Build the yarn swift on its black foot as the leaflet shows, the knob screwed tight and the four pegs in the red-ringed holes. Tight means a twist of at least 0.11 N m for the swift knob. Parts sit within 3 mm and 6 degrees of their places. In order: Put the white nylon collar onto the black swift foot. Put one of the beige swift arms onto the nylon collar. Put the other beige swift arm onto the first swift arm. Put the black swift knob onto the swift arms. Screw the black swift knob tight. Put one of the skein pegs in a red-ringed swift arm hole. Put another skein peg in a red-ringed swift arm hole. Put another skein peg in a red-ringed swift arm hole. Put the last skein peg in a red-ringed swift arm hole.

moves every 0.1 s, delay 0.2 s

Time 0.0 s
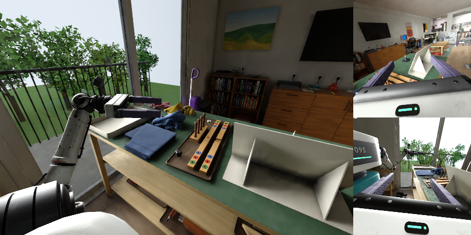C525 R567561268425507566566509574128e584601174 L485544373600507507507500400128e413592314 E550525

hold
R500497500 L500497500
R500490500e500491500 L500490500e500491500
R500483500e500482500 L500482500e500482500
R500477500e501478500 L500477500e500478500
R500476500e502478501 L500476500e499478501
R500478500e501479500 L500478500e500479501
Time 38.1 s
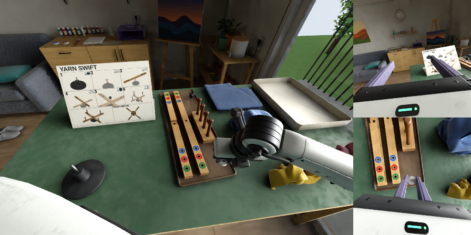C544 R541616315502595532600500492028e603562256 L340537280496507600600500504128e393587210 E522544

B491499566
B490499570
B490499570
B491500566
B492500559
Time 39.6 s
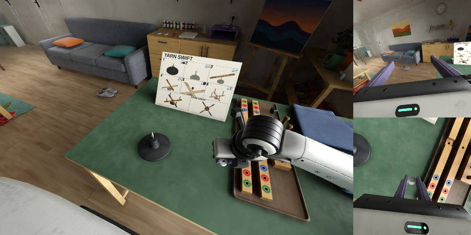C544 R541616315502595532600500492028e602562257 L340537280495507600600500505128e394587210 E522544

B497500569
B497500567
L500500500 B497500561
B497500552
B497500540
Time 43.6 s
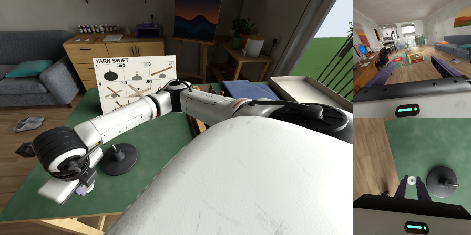C544 R426616291469595510531500595028e499562338 L413537088402507519519500598128e491587125 E445544

hold
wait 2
R501492504
R502485510
R504480520
R506479530
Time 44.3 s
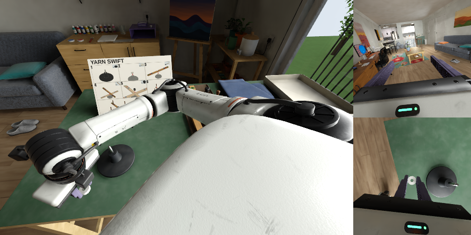C544 R426613292469595510530500595028e499560340 L414537087402507518518500598128e492587125 E445544

R508481537
R509484541500499500500
R509486542
R508488540
R507494535
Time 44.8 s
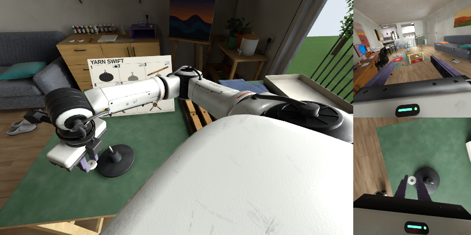C544 R430603311469594509529500596028e513554348 L414537087402507518518500598128e492587125 E445544

R506501529
R504507519
R501509509
R500506503
hold
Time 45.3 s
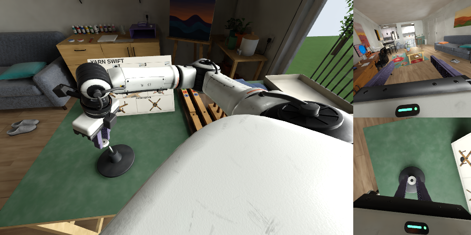C544 R433603326469595509529500596028e522553351 L414537087402507518518500598128e492587125 E445544

hold
R503505499
R505508499
R504506499
hold
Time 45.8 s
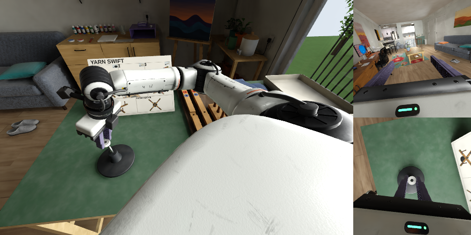C544 R434605326469595509529500596028e523554351 L414537087402507518518500598128e492587125 E445544

hold
hold
R500503501
R500506501
R500507500
R500505500
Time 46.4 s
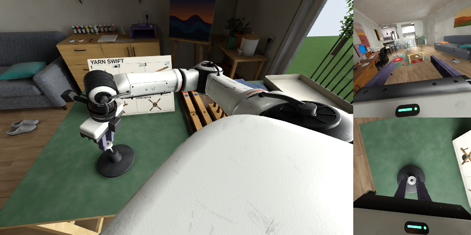C544 R435607326469595509529500596028e524555351 L414537087402507518518500598128e492587125 E445544

R500503500
hold
hold
hold
R500505500
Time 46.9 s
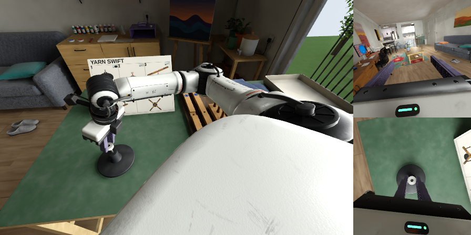C544 R435609326469595509529500596028e524555350 L414537087402507518518500598128e492587125 E445544

R500511500
R500514500
R500514500
R500513500
R500511500500500500516
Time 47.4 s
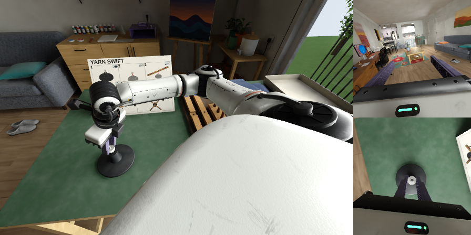C544 R435615326469595509529500596028e524558350 L414537087402507518518500598128e492587125 E445544

R500506500
hold
hold
hold
hold
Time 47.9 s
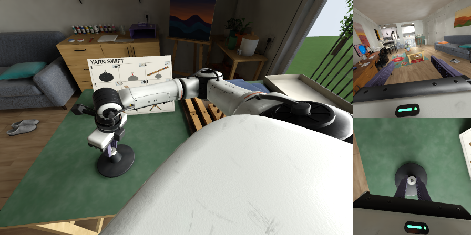C544 R435618326469595509529500596044e525559350 L414537087402507518518500598128e492587125 E445544

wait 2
R500490500
R500481500
R500476499
R502475501500500500496
R511476510500505500500
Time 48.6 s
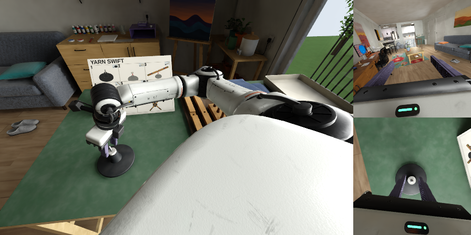C544 R435612326469595509529500596044e524556350 L414537087402507518518500598128e492587125 E445544

R524481519500510499500
R533489525500513500500e533488506
R539497529500514500500
R541501531499514499500
R540503532499514499500
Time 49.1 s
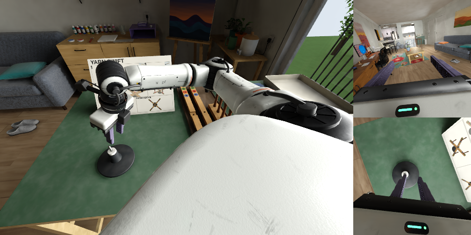C544 R446602335470594514544500590040e538550353 L414537087402507518518500598128e492587125 E445544

R540504532500514499500
R541504531500514499500
R541503531500515500500
R541503531500515499500
R541504531500514499500
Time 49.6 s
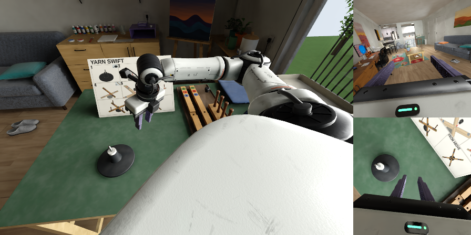C544 R469604353476595521567501575040e562545349 L414537087402507518518500598128e492587125 E445544

R541504531500514499500
R541503531500514500500
R541503531500514500500
R541503531500515499500
R541503531500515499500
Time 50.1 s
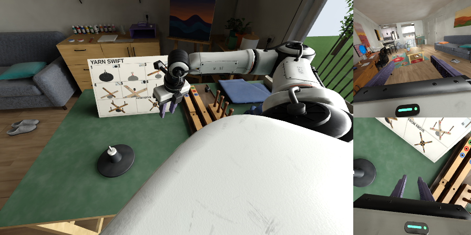C544 R493606370482595526585501553040e580536341 L414537087402507518518500598128e492587125 E445544

R541504530500514499500
R540505530500514500500e515493488
R536507527500513500500
R530509522500511500500
R518512513500507499500
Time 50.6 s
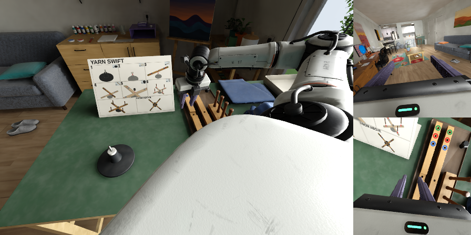C544 R515608387491595530596501528040e589531334 L414537087402507518518500598128e492587125 E445544

R508512506500505499500
R503507502
R501502501501501500500
hold
hold
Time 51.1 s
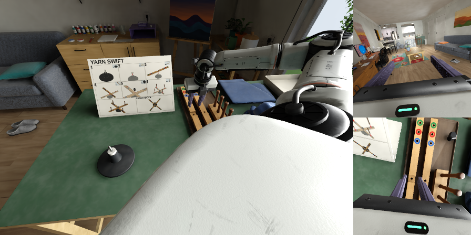C544 R523613392495595530598500518040e589530334 L414537087402507518518500598128e492587125 E445544

R500507500
R500515500
R500523500
R500527500
R500525499
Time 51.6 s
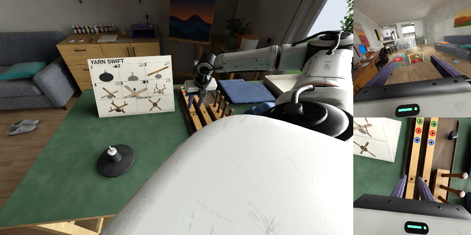C544 R523618392495595531598500517040e588531335 L414537087402507518518500598128e492587125 E445544

R500521499
R500517500
R500511501
R500506500
hold
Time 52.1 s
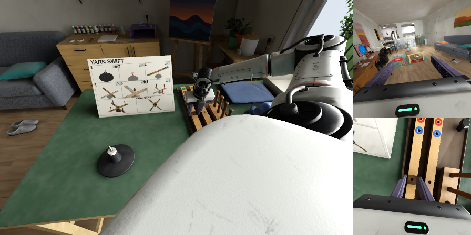C544 R523629392495595531598500517040e585533337 L414537087402507518518500598128e492587125 E445544

hold
hold
R500499500500500500460
hold
R500500500
hold
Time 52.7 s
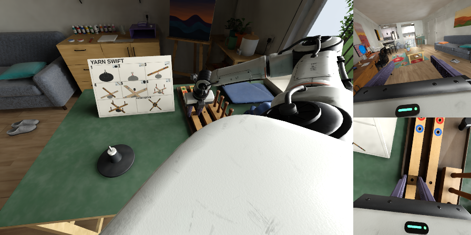C544 R523630392495595531598500517040e585533338 L414537087402507518518500598128e492587125 E445544

hold
hold
R500495500
R500486500
R499473500
R500462499
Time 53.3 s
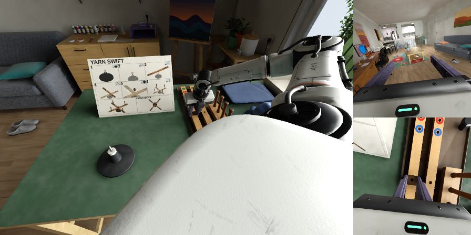C544 R523629391495595530598500517032e586532337 L414537087402507518518500598128e492587124 E445544

R500455499
R499451498
R499448496
R499448493e508500493
R498449489
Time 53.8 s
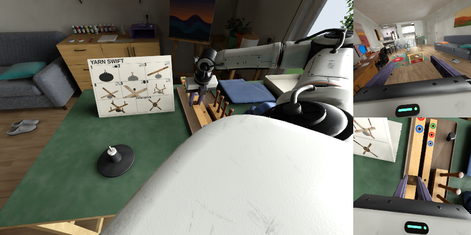C544 R522606391495595530598500517032e590528332 L414537087402507518518500598128e492587125 E445544

R497449486
R496452480
R495456473
R493463466
R492472459
